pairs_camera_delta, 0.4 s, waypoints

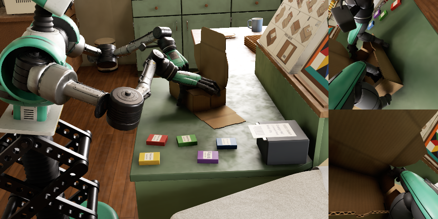R 126 -35 1348, 33 86 38, 94 -27 -21, 96, tips 15 -29 113, 21 122 114, 4 123 115, -13 123 111, -29 119 91. L 56 -100 1494, 21 87 44, -35 -36 87, 17, tips 15 -30 124, 24 -63 125, 6 -63 124, -10 -43 54, -22 -42 51. Base. Camera 567, -5 -91 -42

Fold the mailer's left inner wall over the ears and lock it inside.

R: position x=+3 y=+4 z=+1 rotation rx=-0.1 ry=+0.1 rz=+1.2 thumb thumb_x=+0 thumb_y=-1 thumb_z=+0 index index_x=-10 index_y=+0 index_z=-1 middle middle_x=+7 middle_y=-3 middle_z=+2 little little_x=+0 little_y=+0 little_z=+0 | L: position x=-1 y=+5 z=+5 rotation rx=-0.3 ry=-0.8 rz=+1.3 grip=+12 thumb thumb_x=+0 thumb_y=+7 thumb_z=+1 index index_x=+0 index_y=-7 index_z=+0 middle middle_x=+0 middle_y=-7 middle_z=+1 ring ring_x=-1 ring_y=+2 ring_z=+13 little little_x=+1 little_y=+2 little_z=+6 | base forward=+0 left=+0 turn_left=+0.1
